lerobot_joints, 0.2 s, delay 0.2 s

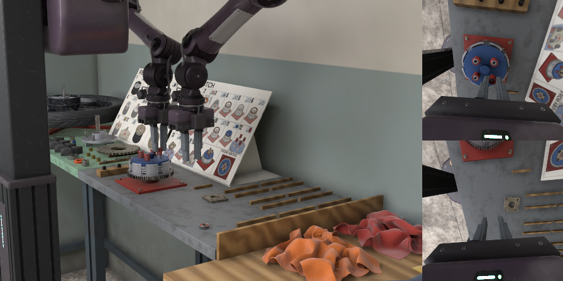R joints 89 32 -128 124 -57 -22 86, 288 -127 132, 0 0 -100, 100 1 0, 24. L joints 74 29 -112 114 -67 -25 83, 307 85 112, 0 0 -100, 100 0 0, 15. Torso joints 879. Base. Camera -521 -1466 508, 53 82 -21, 84 -54 0
{"right_j1.pos": 88.9, "right_j2.pos": 32.1, "right_j3.pos": -127.8, "right_j4.pos": 124.3, "right_j5.pos": -57.0, "right_j6.pos": -21.5, "right_j7.pos": 85.8, "right_grip.pos": 22, "left_j1.pos": 73.8, "left_j2.pos": 29.1, "left_j3.pos": -112.1, "left_j4.pos": 114.0, "left_j5.pos": -67.4, "left_j6.pos": -24.9, "left_j7.pos": 82.9, "left_grip.pos": 14, "t1.pos": 879.3, "forward.pos": 0.0, "left.pos": 0.0, "turn_left.pos": 0.0}

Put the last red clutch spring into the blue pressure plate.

{"right_j1.pos": 88.9, "right_j2.pos": 32.1, "right_j3.pos": -127.8, "right_j4.pos": 124.3, "right_j5.pos": -57.0, "right_j6.pos": -21.5, "right_j7.pos": 85.8, "right_grip.pos": 22, "left_j1.pos": 73.1, "left_j2.pos": 28.4, "left_j3.pos": -112.6, "left_j4.pos": 112.8, "left_j5.pos": -67.0, "left_j6.pos": -25.8, "left_j7.pos": 82.5, "left_grip.pos": 28, "t1.pos": 879.4, "forward.pos": 0.1, "left.pos": 0.0, "turn_left.pos": 0.0}
